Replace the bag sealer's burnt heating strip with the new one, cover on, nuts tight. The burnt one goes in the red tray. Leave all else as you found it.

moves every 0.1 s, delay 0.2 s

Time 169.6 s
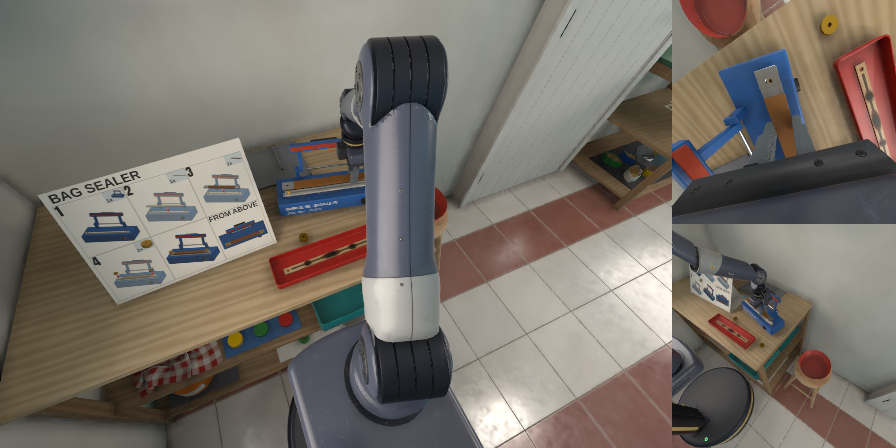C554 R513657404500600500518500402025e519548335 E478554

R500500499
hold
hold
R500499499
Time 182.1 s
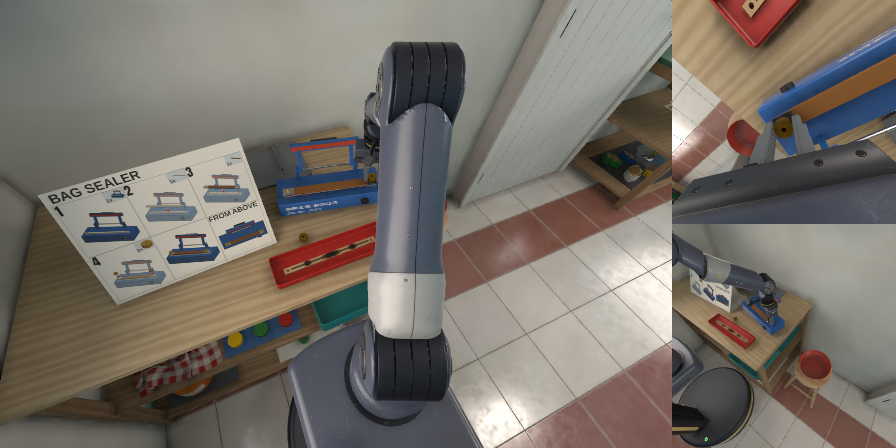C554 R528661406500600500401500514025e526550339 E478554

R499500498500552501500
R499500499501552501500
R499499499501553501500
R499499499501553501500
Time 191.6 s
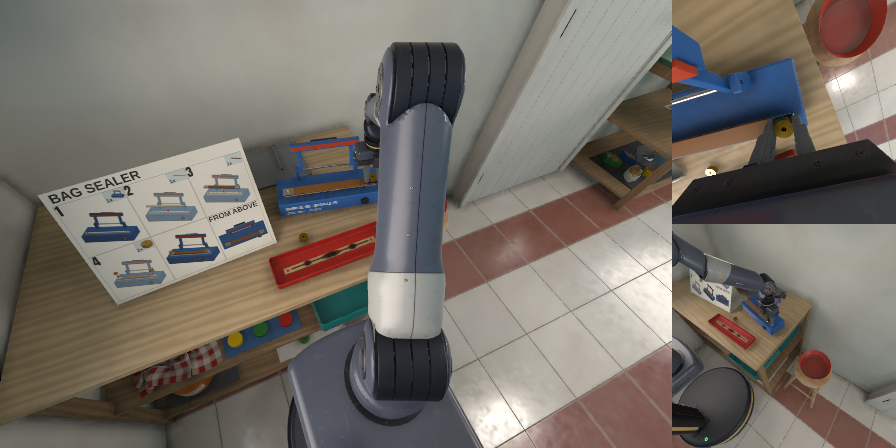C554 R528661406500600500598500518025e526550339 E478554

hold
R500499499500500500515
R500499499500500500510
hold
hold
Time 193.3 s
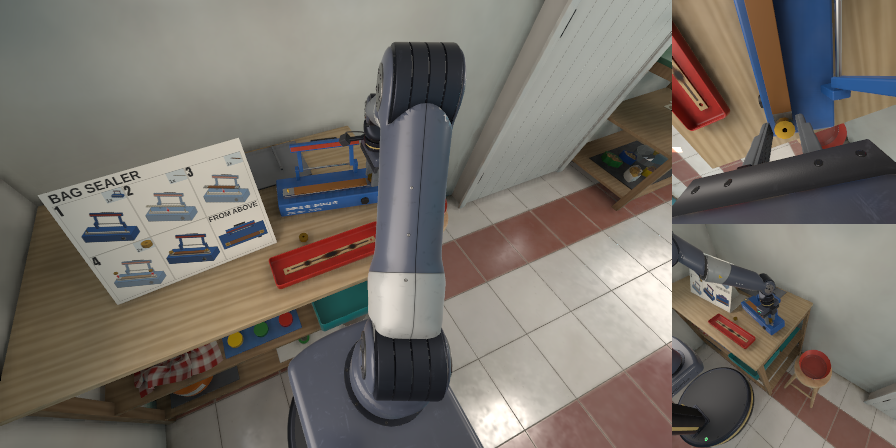C554 R527661406500600500463500593035e526550339 E478554

R501499499500446500500
R500499499500446500500
R500500499500446499500
R500500499500445499500
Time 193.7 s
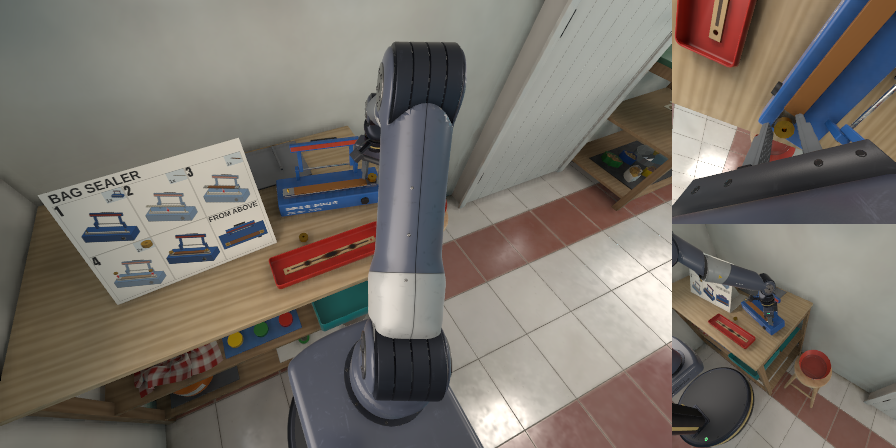C554 R528661406500600500407500536035e526550339 E478554

R500499499500446500500
R501499499500447500500
R501499499500445499500
R500499500500446499500
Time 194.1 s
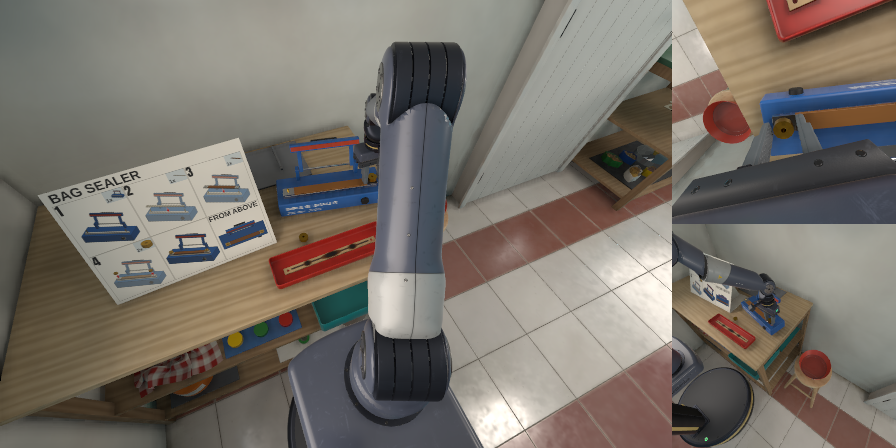C554 R528661406500600500411500455035e526550339 E478554

R500499500500446500500
R500500499500446500500
R500500499500445499500
R500499499500446499500
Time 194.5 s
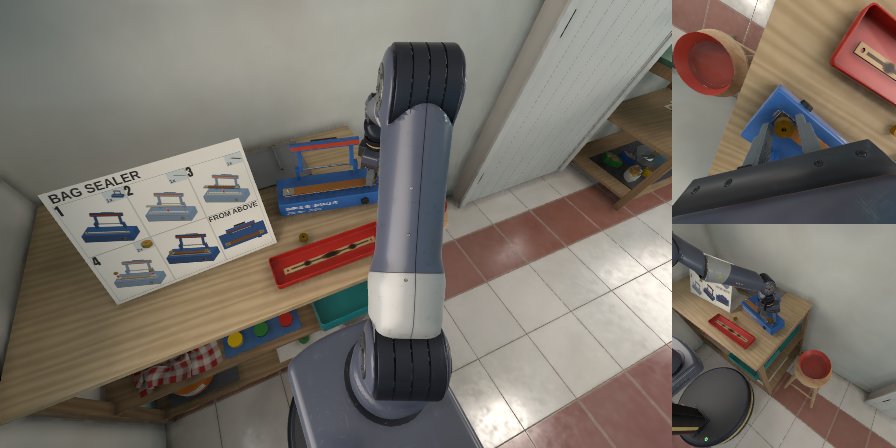C554 R528661406500600500482500402035e526550339 E478554

R500499499500445500500
R501499499500445500500
R501499499500447499500
R500499499500446499500
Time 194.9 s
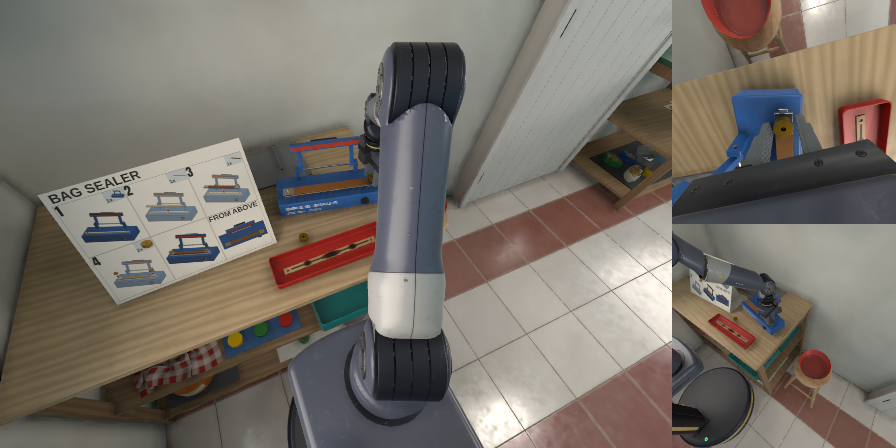C554 R527661406500600500551500414035e526550339 E478554

R500500499500458500500
R500500500500480500500
hold
R500499499
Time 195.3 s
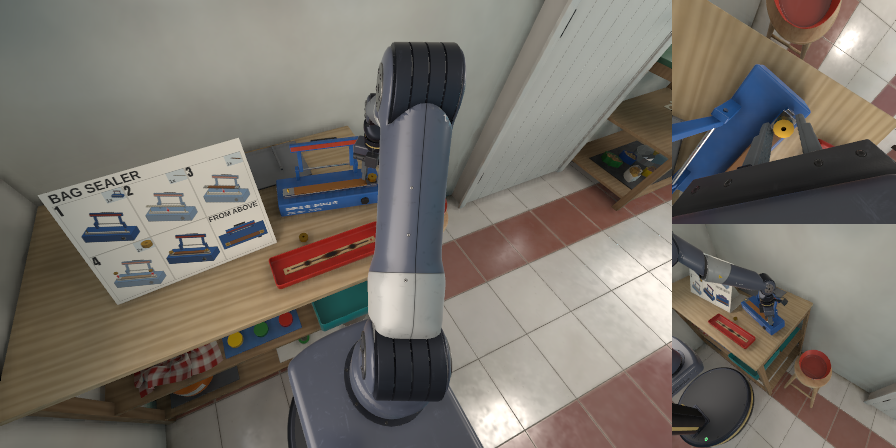C554 R528661406500600500594500466035e526551339 E478554

R501499499500500500500
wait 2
R500500499500500500465
hold
R500499499
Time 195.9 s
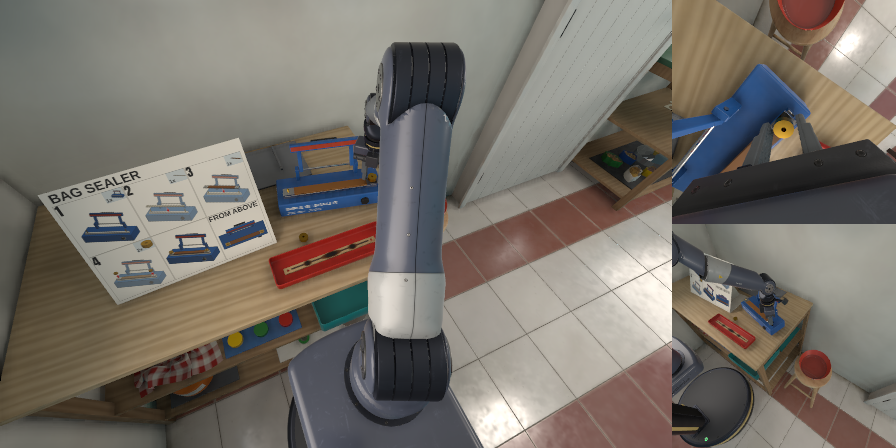C554 R528661406500600500594500467035e526551339 E478554

hold
hold
hold
R500499499500512500500
R500499499500534501500
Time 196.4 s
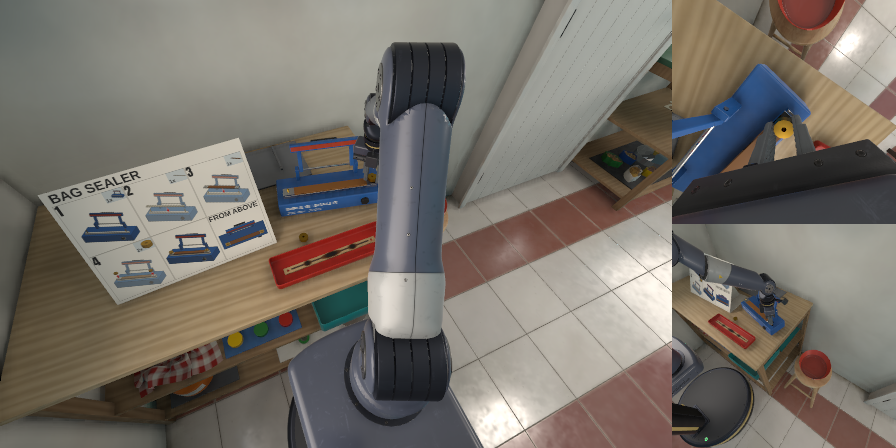C554 R528661406500600500594500467026e526551339 E478554

R500499499501549501500
R500499499501554500500
R500499499500555501500
R500499499500554501500
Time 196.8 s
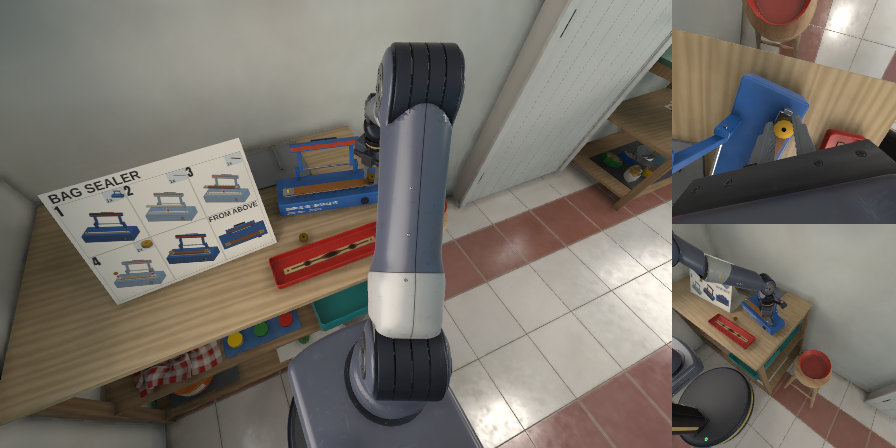C554 R528661406500600500572500430025e526551339 E478554

R500499499500554500500
R500499499501554500500
R500499499501555500500
R500499499501554500500
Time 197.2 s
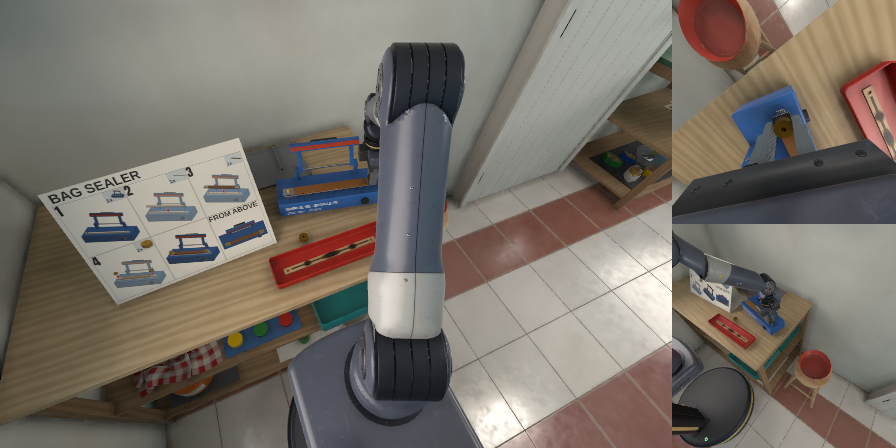C554 R527661406500600500497500400025e526551339 E478554

R500499499501555501500
R500499498501555501500
R500499498500554500500
R500499498500554500500
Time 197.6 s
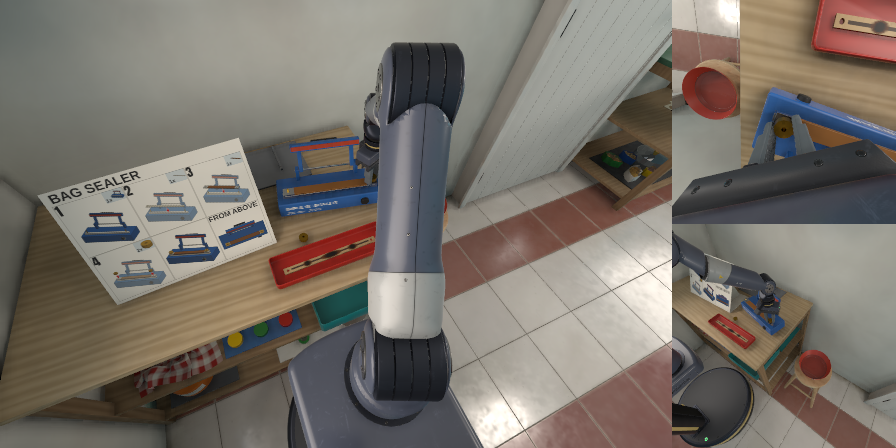C554 R527661406500600500424500435025e526551339 E478554

R500499498500554501500
R500499498500555501500
R500499498500555501500
R500499498500554501500
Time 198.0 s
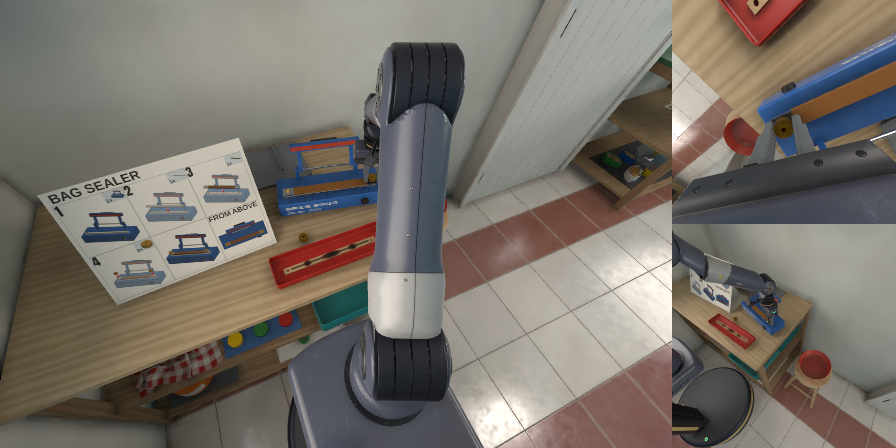C554 R528661406500600500402500521025e526551339 E478554

R500499498500554501500
R500499498501553501500
R500499498501554501500
R500499499501555501500
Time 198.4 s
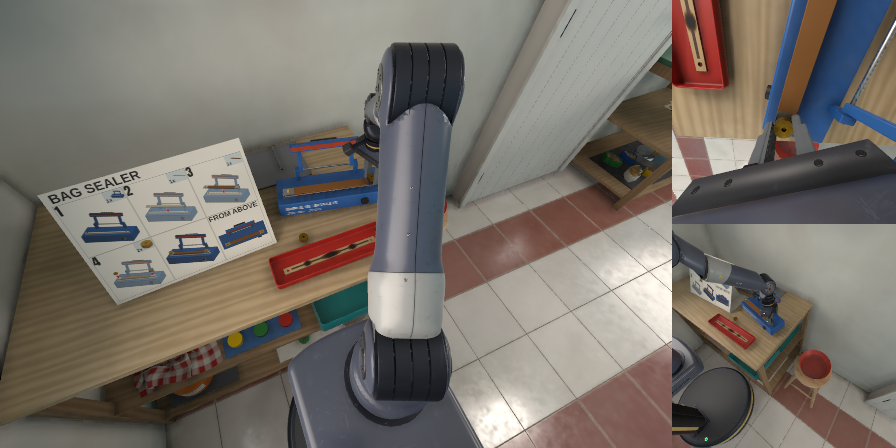C554 R528661406500600500440501580025e526551339 E478554

R500499499500555501500
R500499499501554501500
R500499499501554500500
R500499499500554500500
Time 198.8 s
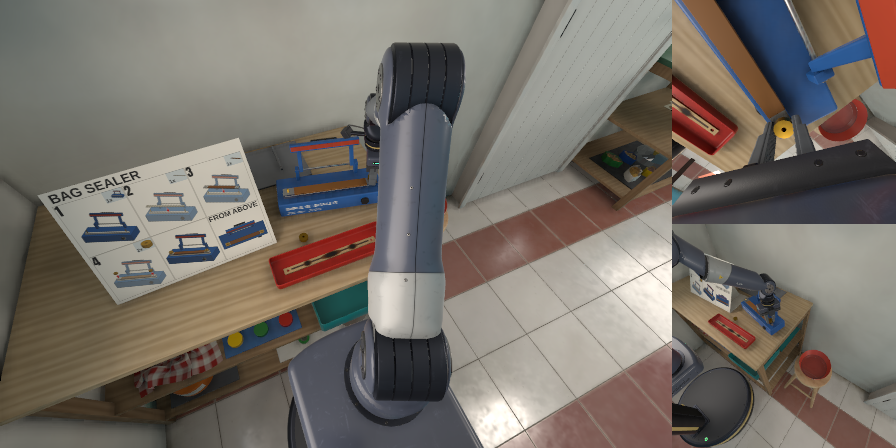C554 R528661406500600500518500598025e526551339 E478554

R500499499500554500500
R500499499501554500500
R500499499501542500500
R500499499500519500500
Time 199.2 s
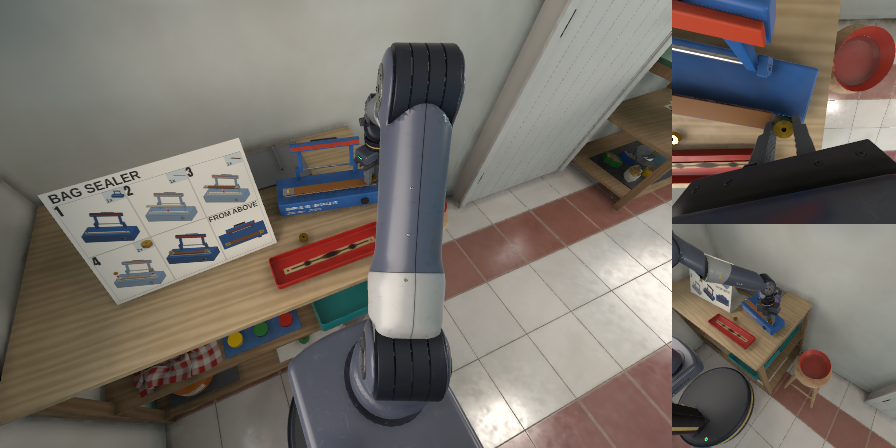C554 R528661406500600500590500544025e526551339 E478554

R500499499500505500500
hold
hold
hold
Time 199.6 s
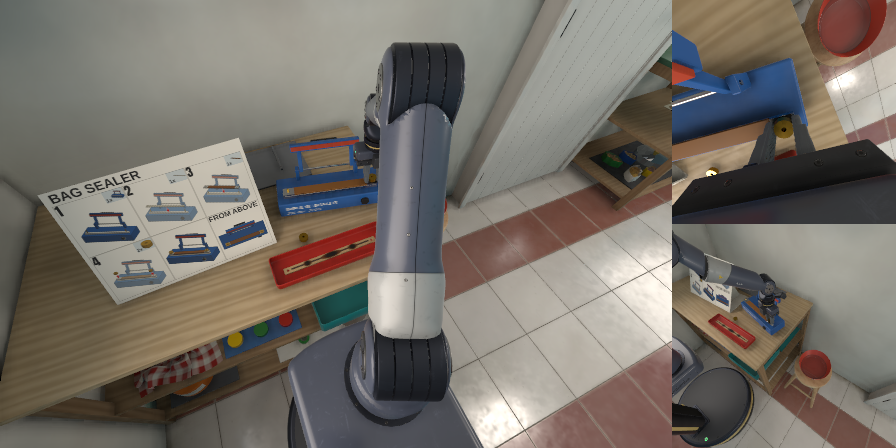C554 R528661406500600500598500518025e526551339 E478554

hold
hold
R500498498
hold
hold
R500498498500500500514
R500498498500500500510
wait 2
R500500500500488500500
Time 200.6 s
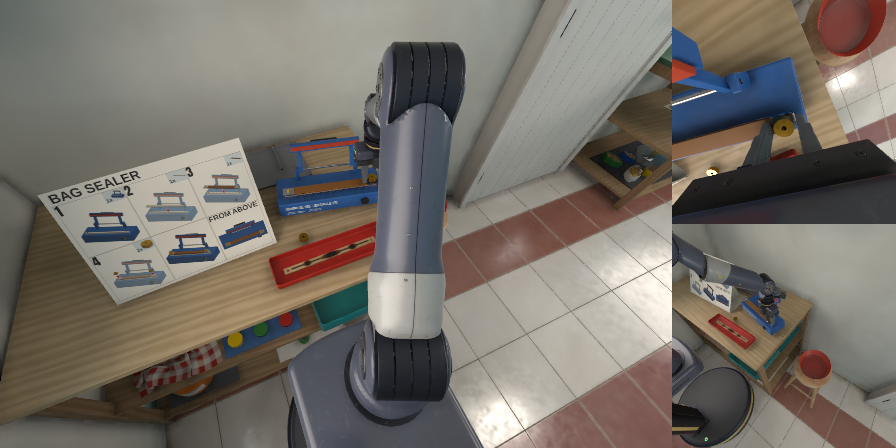C554 R527661406500600500598500518035e526550339 E478554

R500500500500466500500
R500499499500451500500
R500499499500446500500
R500499499500445500500
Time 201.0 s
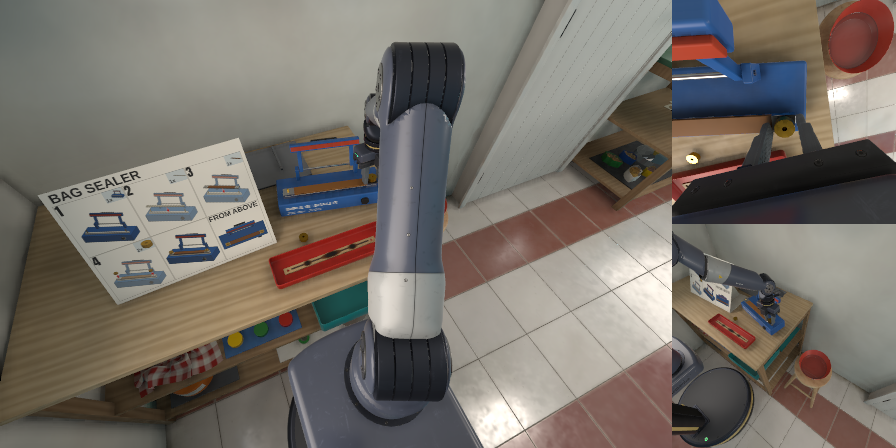C554 R527661406500600500587500549035e526550339 E478554

R500500499500446500500
R501500499500446500500
R501499500500446500500
R500499500500446500500
